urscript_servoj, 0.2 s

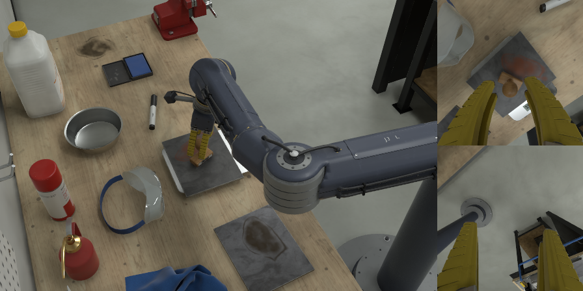R joints 92 -5 77 119 38 126 21, 374 -550 227, 0 0 -100, 0 -100 0, 110. L joints 89 35 -96 89 -127 93 -148, 689 211 87, 18 1 -98, 7 -100 1, 56. Camera 383 996 1053, 20 -62 -76, -96 -28 -2
servoj([1.6024, -0.0923, 1.3400, 2.0722, 0.6575, 2.1949, 0.3724]) # right
rq_move(0) # right
servoj([1.5470, 0.6138, -1.6717, 1.5551, -2.2243, 1.6244, -2.5899]) # left
rq_move(126) # left

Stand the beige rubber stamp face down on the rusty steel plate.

servoj([1.6016, 0.6165, -1.6738, 1.5623, -2.1921, 1.6709, -2.6150]) # left
rq_move(83) # left
